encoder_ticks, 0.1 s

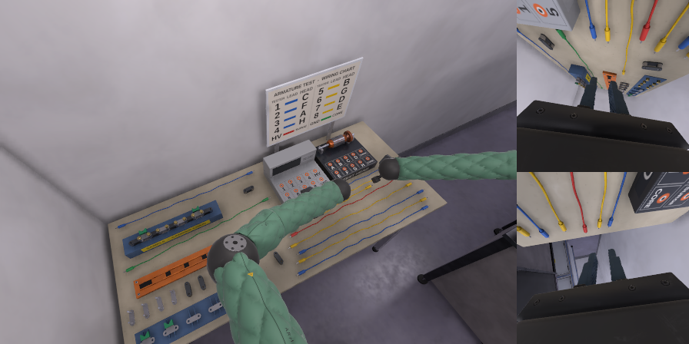R joints 67 51 -102 90 28 -86 -48, 810 -510 927, 30 -70 -65, 94 34 7, 22. L joints 71 10 -109 78 49 -108 -23, 790 23 933, 22 72 -66, -97 21 -10, 22. Torso joints 927. Base. Camera 412 286 1867, 54 -19 -82, -38 -92 -4
2810,2627,886,3071,2365,1073,1498,22,2859,2161,813,2936,2609,824,1784,22,927,0,0,2048

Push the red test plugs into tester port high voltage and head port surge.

2792,2619,906,3010,2434,1068,1502,22,2848,2127,807,2883,2708,818,1849,22,927,0,0,2048
